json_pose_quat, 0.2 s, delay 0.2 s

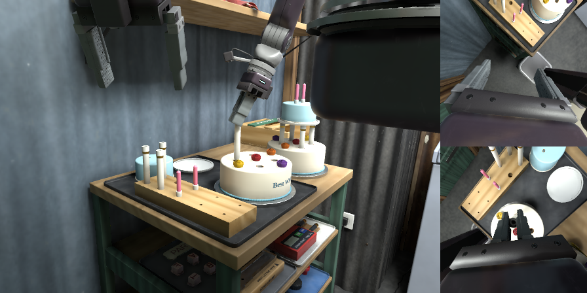R 467 -126 199, 24 36 -90, 82 -57 0, 17. L 343 236 312, 23 -35 -91, -83 -55 0, 94. Base. Camera -9 472 323, 64 -72 -25, -75 -67 2
{"right": {"position": [0.467, -0.126, 0.199], "rotation": [0.104, -0.865, -0.451, -0.195], "gripper": 0.017}, "left": {"position": [0.343, 0.236, 0.312], "rotation": [0.103, 0.860, -0.461, 0.191], "gripper": 0.094}, "base": [0.000, 0.000, 0.000]}

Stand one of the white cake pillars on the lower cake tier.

{"right": {"position": [0.466, -0.127, 0.167], "rotation": [0.104, -0.865, -0.450, -0.196], "gripper": 0.011}, "left": {"position": [0.342, 0.236, 0.312]}}
